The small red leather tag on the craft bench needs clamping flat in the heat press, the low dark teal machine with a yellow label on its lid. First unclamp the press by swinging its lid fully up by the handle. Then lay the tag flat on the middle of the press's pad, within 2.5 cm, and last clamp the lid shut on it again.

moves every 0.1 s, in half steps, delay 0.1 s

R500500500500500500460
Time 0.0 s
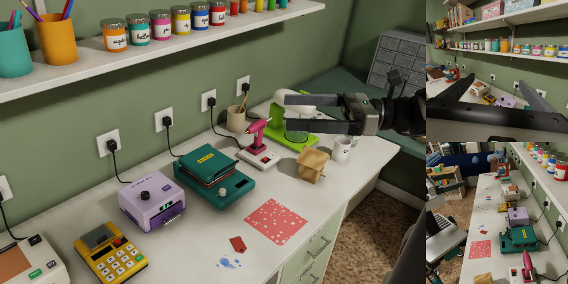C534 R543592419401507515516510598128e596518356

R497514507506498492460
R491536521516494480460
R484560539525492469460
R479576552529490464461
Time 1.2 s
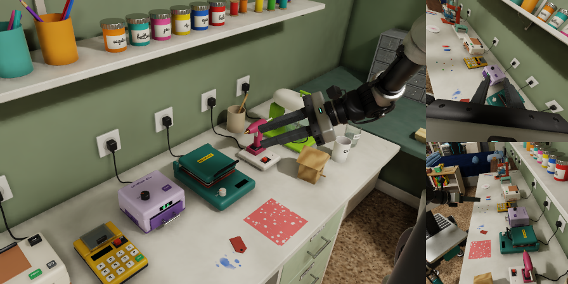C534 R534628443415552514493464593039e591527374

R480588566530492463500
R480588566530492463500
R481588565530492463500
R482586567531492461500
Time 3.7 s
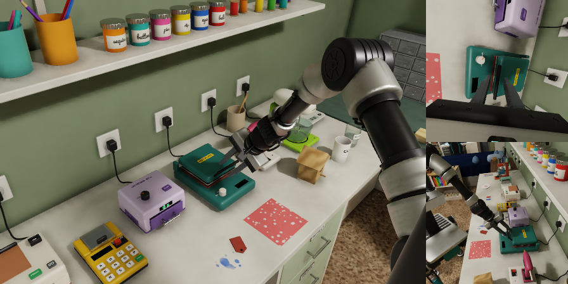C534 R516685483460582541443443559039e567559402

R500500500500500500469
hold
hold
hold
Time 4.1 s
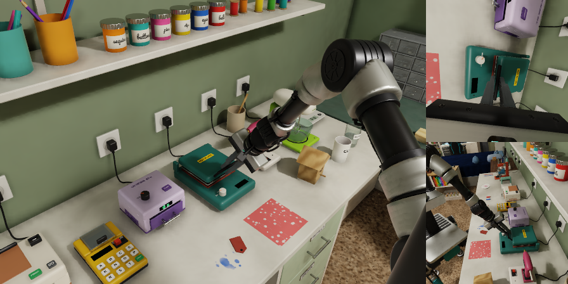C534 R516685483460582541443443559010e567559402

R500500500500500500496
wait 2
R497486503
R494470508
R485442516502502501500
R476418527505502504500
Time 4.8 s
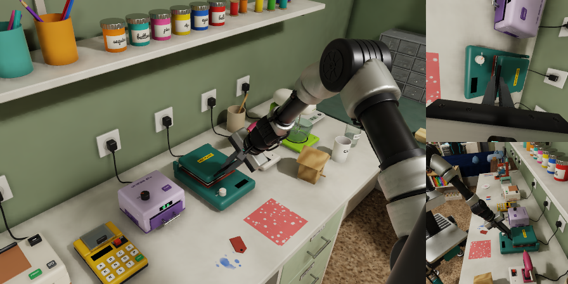C534 R516683483460582540443443559010e564557400

R463402540508502506500
R451398551508502506500
R441400563511502509500
R431408573512502510500
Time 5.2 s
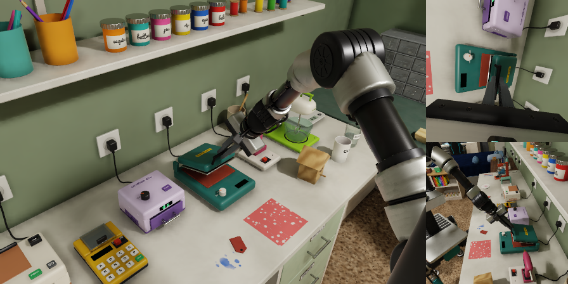C534 R510668489458580542444440558010e557553394

R425420581513502513500
R420432587513502513500
R416444589513502513504
R417458590514502514500
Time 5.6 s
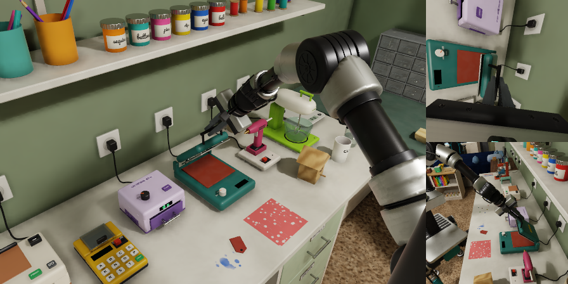C534 R498654502454575547448434554010e551558395

R421472585514502514500
R429484579513502513500
R440494568512502510500
R451498555511502509500
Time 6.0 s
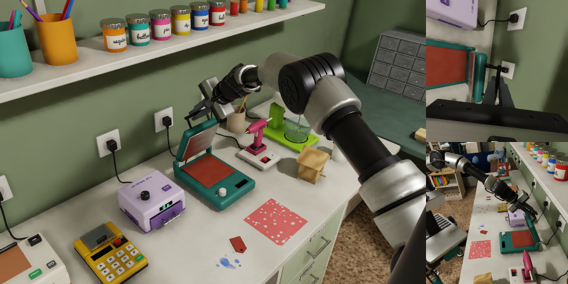C534 R485650515449569551452427549010e546573400

R465500541
R476502530506502505500
R487500520
R493500512502502501521
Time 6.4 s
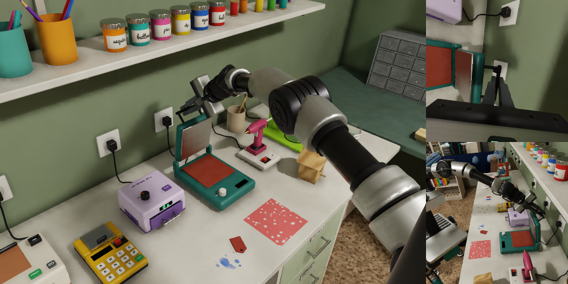C534 R479650522447565554455424546010e545582403

hold
R499502502
hold
R501498498
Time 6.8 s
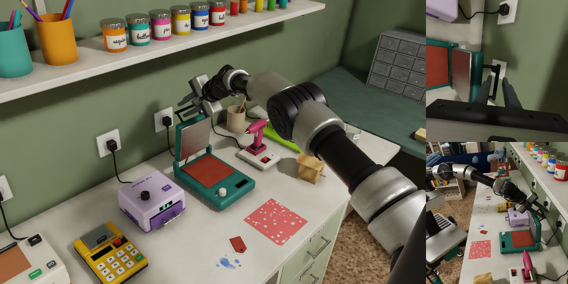C534 R478650523447565555455424547031e545583403

R501500498
hold
hold
hold
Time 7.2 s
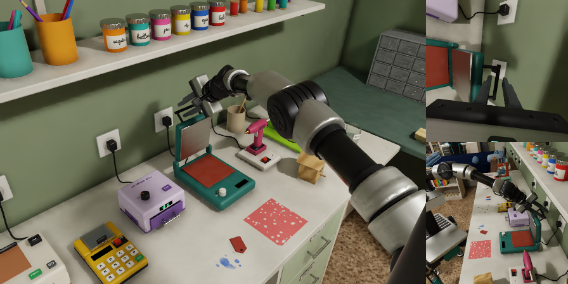C534 R479650522447565555455424547031e545583403

hold
R518480484499502502500
R536462465497506503500
R550452440491514508500e516368461
R553468425483524512500e516372451
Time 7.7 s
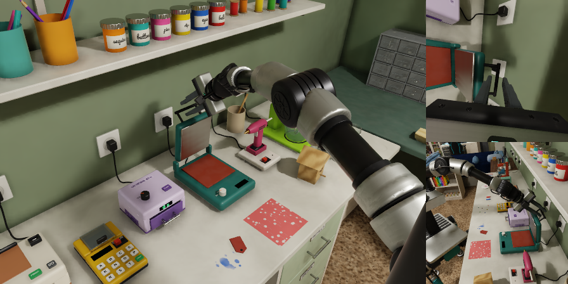C534 R483645518448564556459423549031e547569399

R551492415477530515500
R550508409475534516533
R548520408475536516500
R543526409477534515500
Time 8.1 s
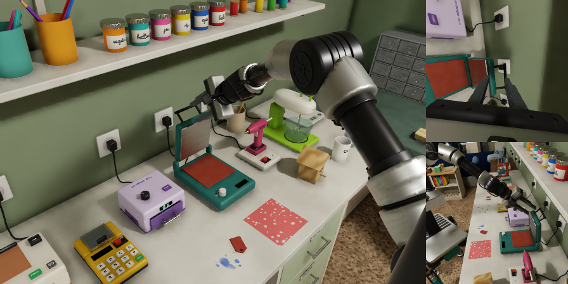C534 R492645503452567557477428565064e552551392

R538528418480532515500
R535528428483526512500e551462487
R528530433483524512500e516470480
R528534427481526511500e465470457
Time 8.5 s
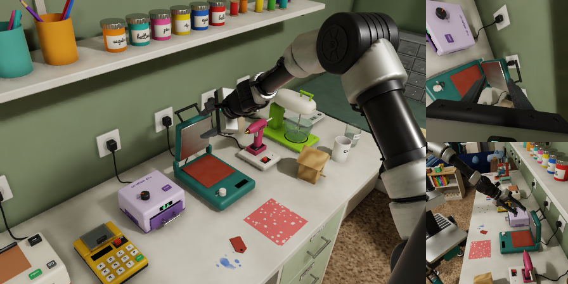C534 R498649490456569558495434575064e560544389

R532538418480530515500e440470444
R537540412479534516500e435474440
R539542413481538518500e444478445
R538544415481538518500
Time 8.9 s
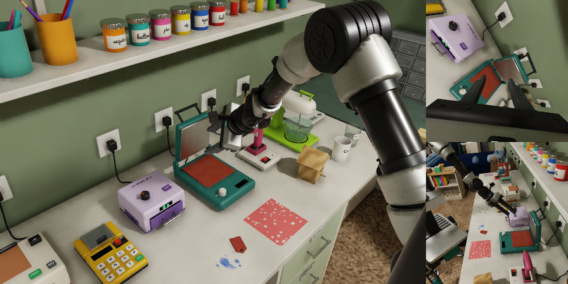C534 R504656475460572557516444581064e549539379

R538548415482538516500
R538550415482538516500
R538550415482538516500e450500460
R536552416482538516500e443508459
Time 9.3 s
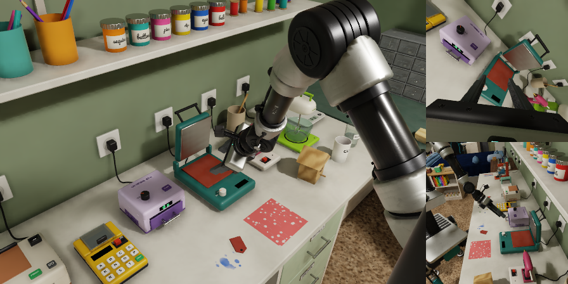C534 R510664460466574558540456580064e542538372

R535554418482538516500e436516459
R532558418483538517500e433524459
R532558418483538517500e432532460
R533562421483540517500e430540462
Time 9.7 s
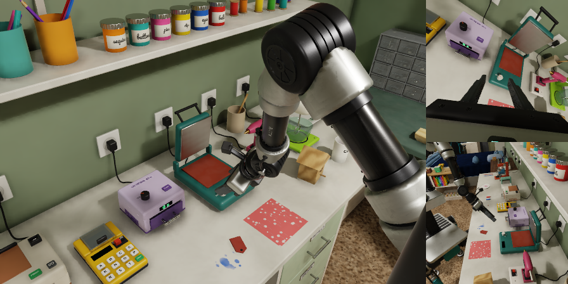C534 R516674446471577557561469573064e531541365

R531564423483540517500e429546464
R532568425483540517500e428556468
R530570427485538519500e424568464
R527570434486538517500e415582452
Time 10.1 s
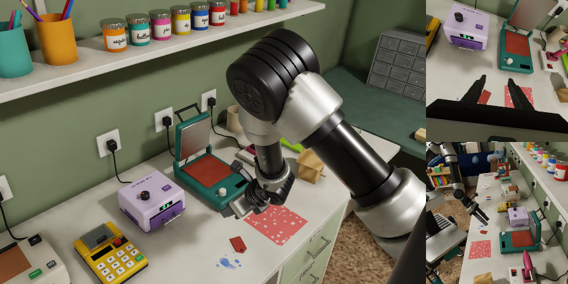C534 R521685433475579556580484558064e518550359

R522570444486540517500e414594441
R519562457486540517500e425590443
R515552468487540516500e445576451
R509534482493528512500e469548472
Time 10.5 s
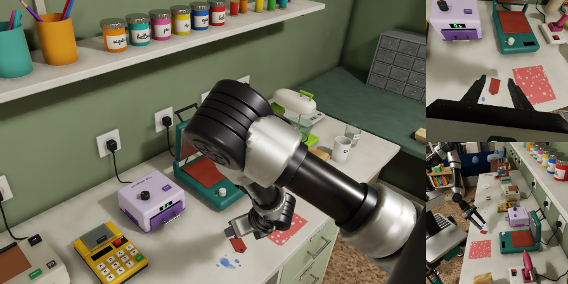C534 R525696425480582554592497539064e505565350

Re484524485
hold
hold
hold
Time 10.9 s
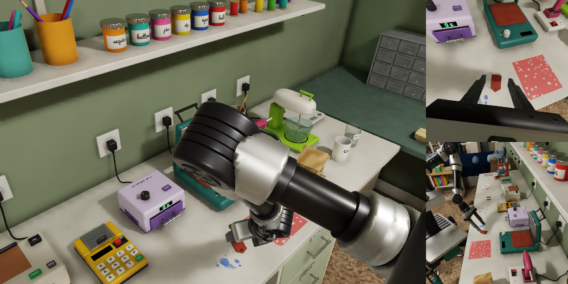C534 R525698424481582555595500533064e503568348

R498522506498498499500e492526507
R496544512497496500500e484552510
R495554516e482568513
R496548515500496500500e482564506
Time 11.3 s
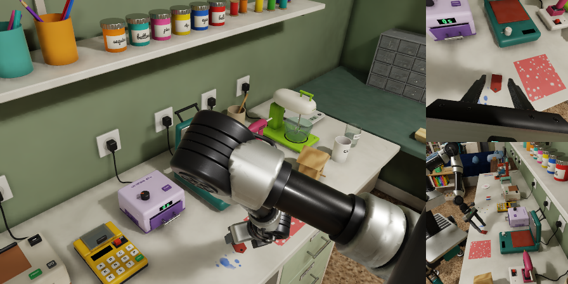C534 R524704425480582553594500534064e501575350

R497534510e487544503
R498524506500498500486e490534497
R497514503e494522495
Re497510497
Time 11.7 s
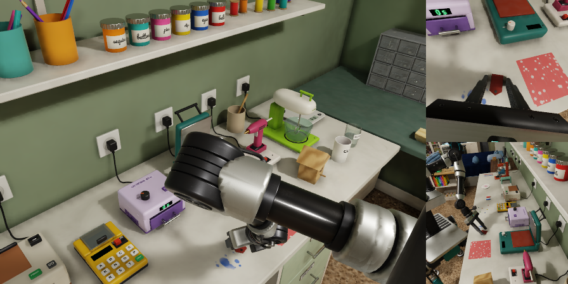C534 R524709427480582553594500535049e499582350

R500504500
hold
hold
R500504500500500500476
hold
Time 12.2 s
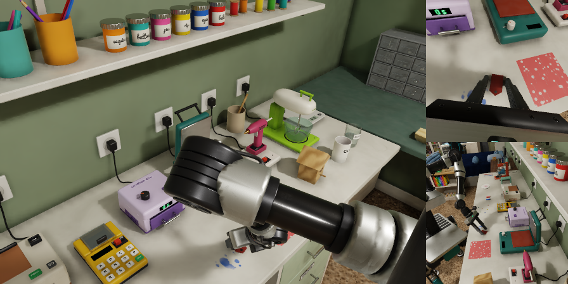C534 R524709427480582553594500535050e499582349

hold
hold
hold
hold
R497472503
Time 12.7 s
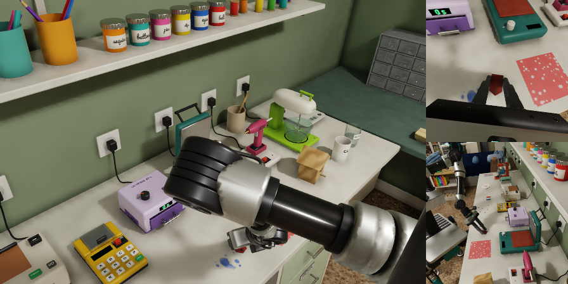C534 R524709427480582554594500535035e499582349

R496438512
R490408538
R481402562500502500500
R471414590
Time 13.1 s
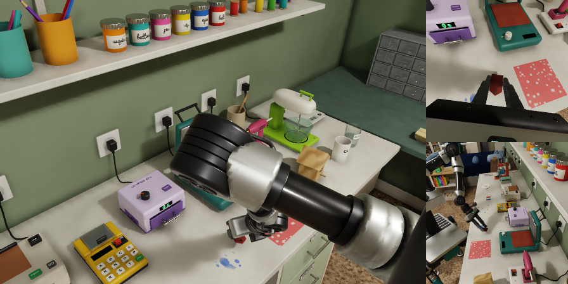C534 R522696432480582553594500535035e504568351

R468428607
R466446619500502500500
R464460625e556470574
R461472628500502500500
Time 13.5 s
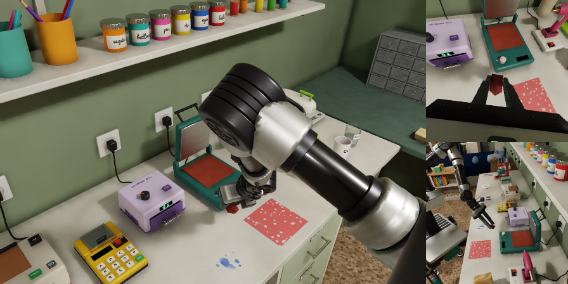C534 R517686451481582553594500534035e515557362

R458482628500502500500
R457492630
R461500625
R468506607502502501500
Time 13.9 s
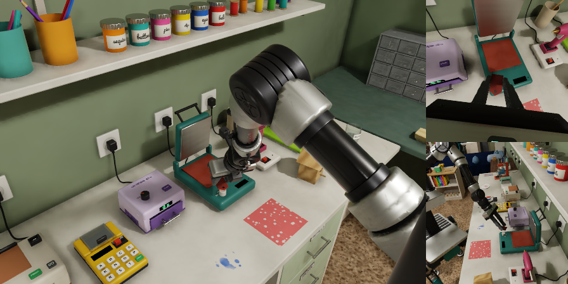C534 R510684473482583553594499533035e528557379

R473510588
R475510572
R478512569
R474522577500500503500
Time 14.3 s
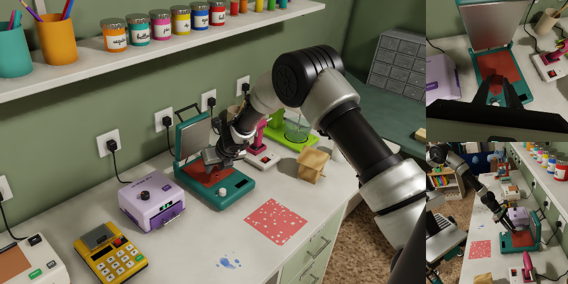C534 R505686487483582554595499532035e549563397

R473536581
R478548569500502503500
R486548550
R490538525
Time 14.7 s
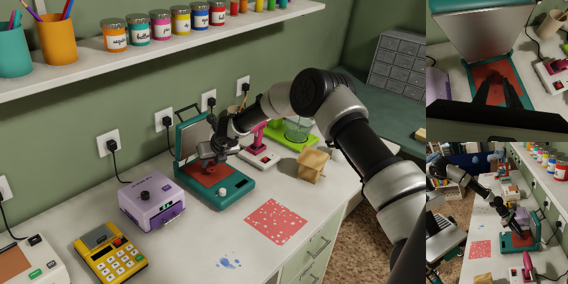C534 R502693499482582554595500531035e556579406

R494526511
R496516502
R498508499500500500515
hold
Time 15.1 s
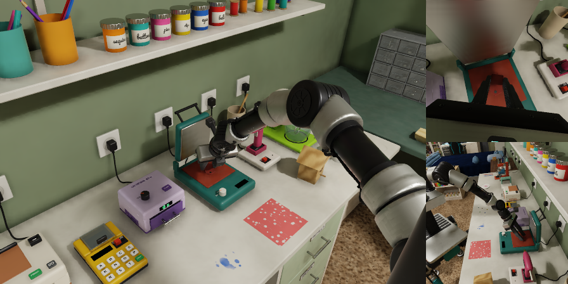C534 R501696501482582555595500531038e556583407

hold
hold
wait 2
R503478497501506506500
R505454494499512514500
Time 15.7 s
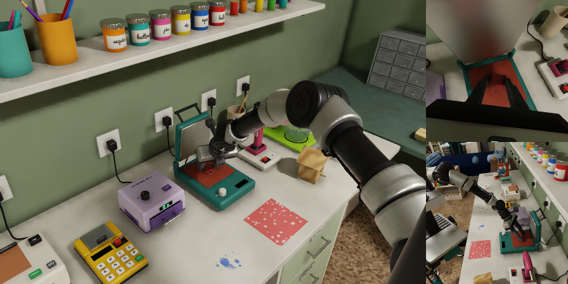C534 R501696501482582554595500531050e555582407

R503426493498520524500
R505414494496524530481
R501410496495528532500
R501408498494528533500
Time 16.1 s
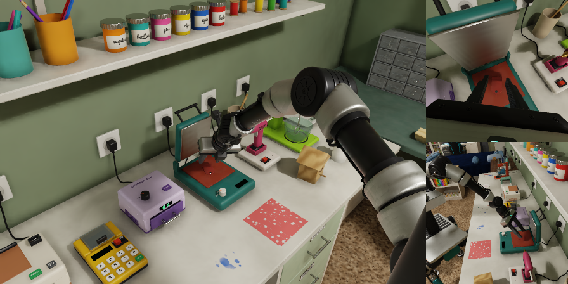C534 R502684500477580556597514519031e558570404

R497408500494528536500
R496410502493528538500
R491410505491526537500
R490410510490526535500
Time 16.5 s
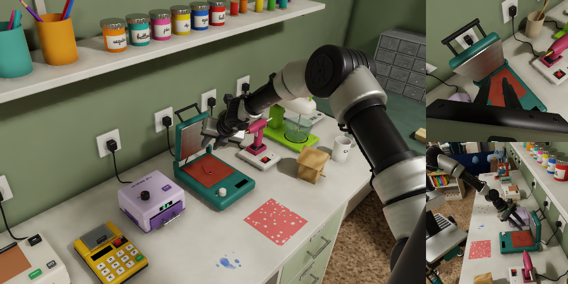C534 R502668500470576558594535502031e563560401

R486410514488524537500
R481412518488524537500
R476414524487524538500
R469420532486524537500
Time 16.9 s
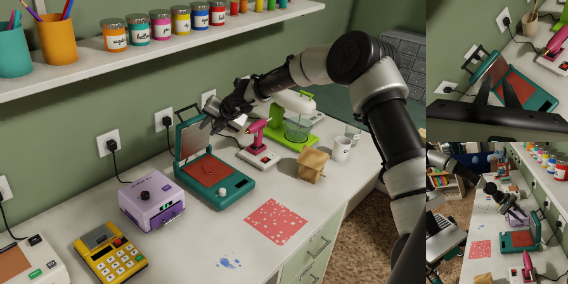C534 R499653502463572558583554486031e573557401

R459436541484524539500
R450452550483522537500
R443480555481522539500
R442502559481520539500
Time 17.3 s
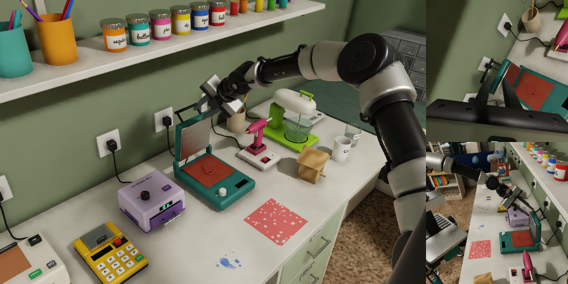C534 R492642509455569557566569469031e575564405

R446526554482518535500
R451538548485516529500
R459540539491510518500
R466536532497506510500
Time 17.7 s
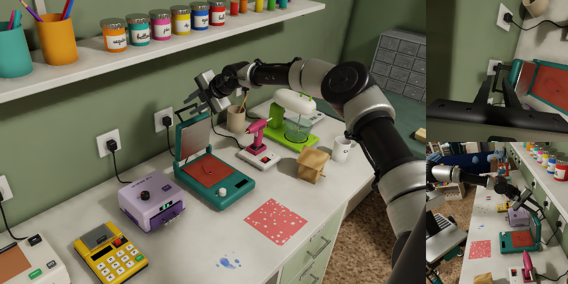C534 R483646518448565555547576455031e569582410

R481524521
R491512511
hold
R500500500500500500476
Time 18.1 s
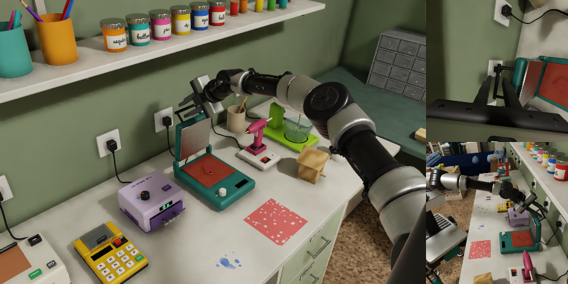C534 R479650522447564555544577453031e565588411

hold
hold
hold
hold
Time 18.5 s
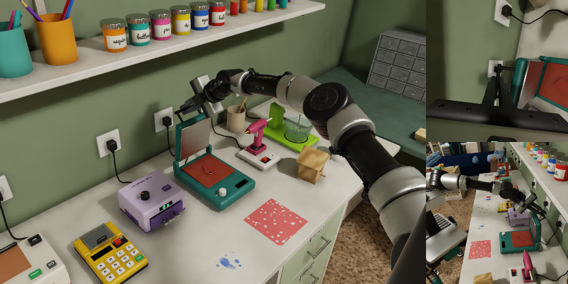C534 R479650522447564555545577454009e565588411

R500500500500500500497
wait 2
R510498490498500499500
R522498476495500496500
R542498457492500494500
R559502440489500491500
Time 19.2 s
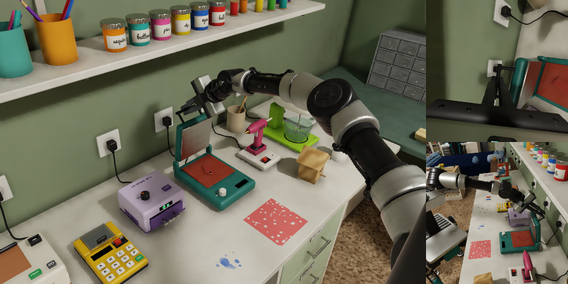C534 R482649519447565554546576453010e569583411

R575512422487500487500e560400479
R584524411486500486500
R588542407484500485500
R586556410486500486500
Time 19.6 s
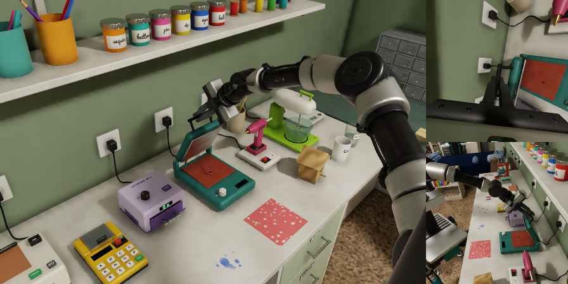C534 R495652505452572550550569448010e580566407

R582572414484500487500
R574584421486500489500
R564594431488500490500
R556598440489500491500
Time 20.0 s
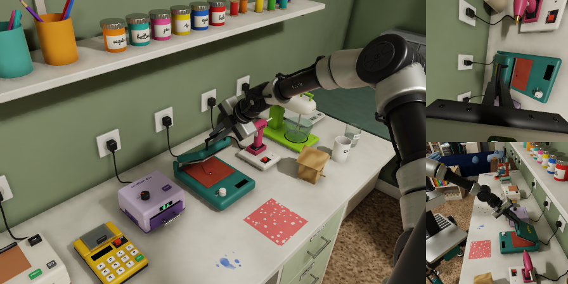C534 R509664492457578545555562444010e586560403

R544594451491500492500
R533584462
R521566474495500496497
R514552483
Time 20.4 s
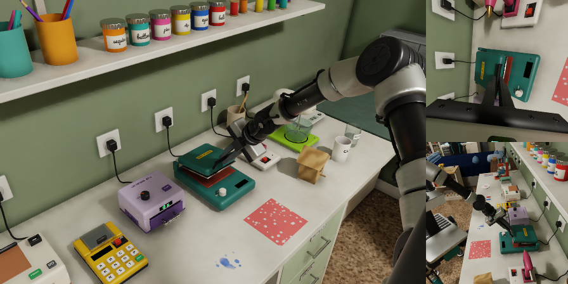C534 R515679485460581542557558442010e585562405

R507536488
R505526491
R502518494
R501516496
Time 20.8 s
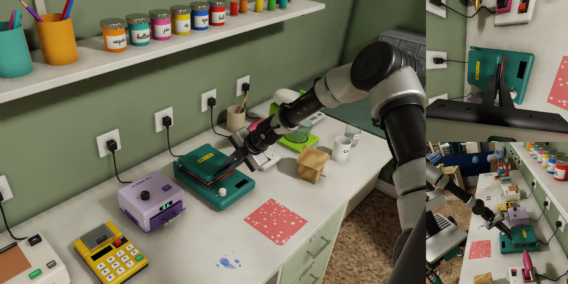C534 R517685483460582542557558442010e584564405

R501512496
hold
hold
R500506497498500499540
R500502497498500499540
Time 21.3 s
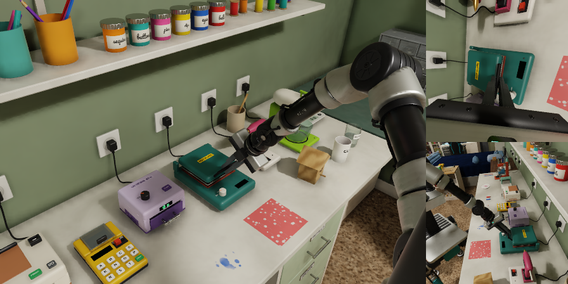C534 R517685483460581542557558442011e584564406

R496490502500500500540
R501482498500500500540
R512470489500500500540
R523452478500500500540
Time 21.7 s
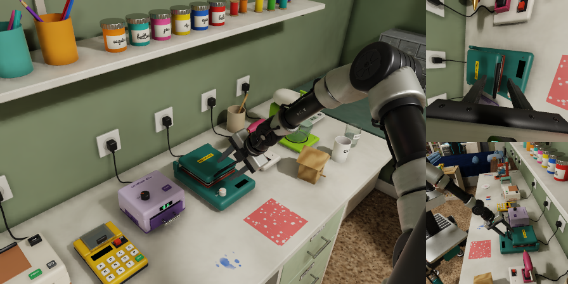C534 R517684483460582542557558441082e584562405

R536424465500500500538
R545406454
R549400449
R544408451
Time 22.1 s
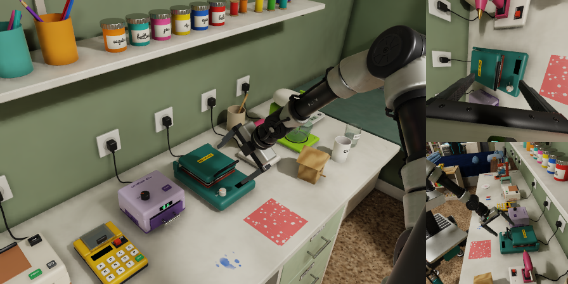C534 R523671476460582542557558441128e592549397

R531440468
R513470484
hold
hold
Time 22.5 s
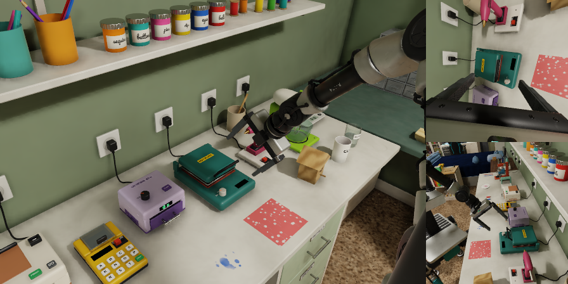C534 R528661471460582542557558441128e597543391

hold
hold
hold
hold
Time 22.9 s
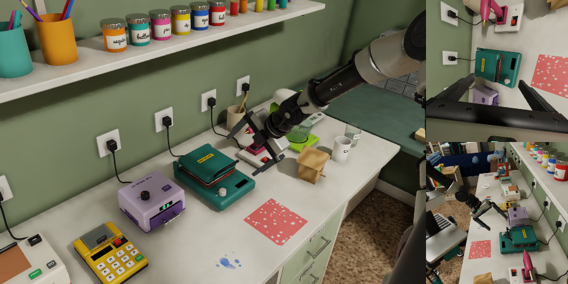C534 R528661471460582541557557441128e597544391

hold
hold
hold
hold
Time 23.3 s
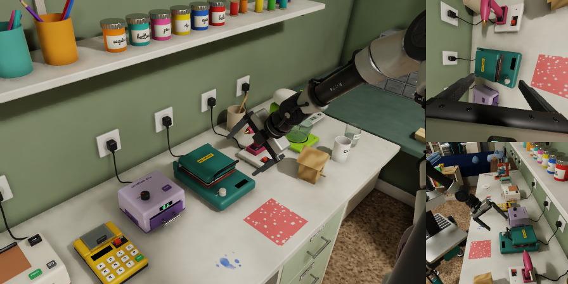C534 R528661471460582541557557441128e597544392

done
